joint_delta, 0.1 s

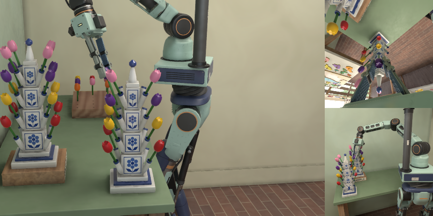R joints -33 53 61 73 -20 67 96, 166 594 353, -41 21 -89, -24 -96 -12, 25. Torso joints 425. Base. Camera -264 1878 643, 18 -94 -29, -98 -19 3

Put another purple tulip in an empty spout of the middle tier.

R499501499502500497500475 B500500500
